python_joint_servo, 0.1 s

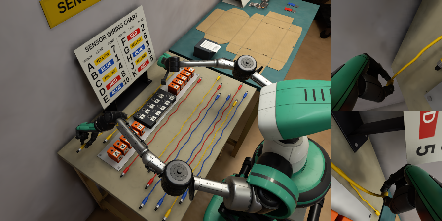R joints 118 18 -105 54 -128 77 -151, 767 -245 929, 2 -66 -75, 100 -2 4, 0, tips 6 38 122, 21 55 125, 7 45 63, -10 43 56, -22 41 51. L joints 115 30 -97 47 54 -64 12, 788 380 928, 4 59 -80, -100 2 -3, 1, tips 15 -36 124, 16 -59 126, 6 -44 63, -10 -41 56, -22 -42 51. Torso joints 130. Base. Camera 224 624 1805, 34 -53 -78, -83 -55 2
right.servo_j([2.068, 0.322, -1.828, 0.947, -2.239, 1.341, -2.633])
right.gripper.move(0.000)
right.move_thumb(0.006, 0.038, 0.122)
right.move_index(0.021, 0.055, 0.125)
right.move_middle(0.007, 0.045, 0.063)
right.move_ring(-0.010, 0.043, 0.056)
right.move_little(-0.022, 0.041, 0.051)
left.servo_j([2.010, 0.528, -1.700, 0.820, 0.939, -1.114, 0.217])
left.gripper.move(0.001)
left.move_thumb(0.015, -0.036, 0.124)
left.move_index(0.016, -0.059, 0.126)
left.move_middle(0.006, -0.044, 0.063)
left.move_ring(-0.010, -0.041, 0.056)
left.move_little(-0.022, -0.042, 0.051)
torso.move(0.130)
base.move(0.000, 0.000, 0.000)

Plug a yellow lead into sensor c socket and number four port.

right.servo_j([2.113, 0.313, -1.768, 0.948, -2.202, 1.386, -2.539])
right.move_thumb(0.016, 0.046, 0.120)
right.move_index(0.019, 0.045, 0.121)
right.move_middle(0.006, 0.045, 0.063)
right.move_ring(-0.010, 0.044, 0.055)
right.move_little(-0.021, 0.041, 0.052)
left.servo_j([2.062, 0.578, -1.650, 0.907, 0.967, -1.182, 0.321])
left.gripper.move(0.000)
left.move_thumb(0.017, -0.046, 0.121)
left.move_index(0.018, -0.048, 0.122)
left.move_middle(0.006, -0.045, 0.063)
left.move_ring(-0.011, -0.043, 0.056)
left.move_little(-0.021, -0.041, 0.051)
